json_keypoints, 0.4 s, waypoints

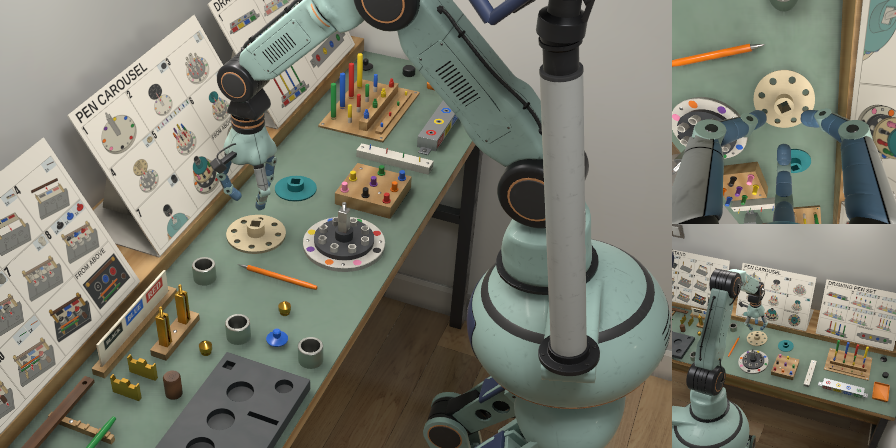R 489 -99 99, -1 -1 -100, 65 -76 0, 46, tips 0 -31 147, 27 15 146, -27 15 146. Base. Camera -34 1311 1187, 20 -77 -61, -97 -25 0
{"arm": {"points": [489.7, -98.1, 218.7, 467.6, -73.8, 98.7, 510.0, -123.8, 98.7], "thumb": [0.0, -31.2, 146.6], "index": [26.6, 15.0, 146.5], "middle": [-26.5, 15.3, 146.2]}, "base": [0.0, 0.0, 0.000]}

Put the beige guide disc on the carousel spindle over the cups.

{"arm": {"points": [488.8, -98.0, 145.5, 467.8, -73.6, 25.3, 510.3, -123.7, 25.7], "thumb": [0.0, -31.3, 146.5], "index": [26.6, 15.2, 146.4], "middle": [-26.6, 15.4, 146.1]}, "base": [-0.1, -0.1, 0.000]}
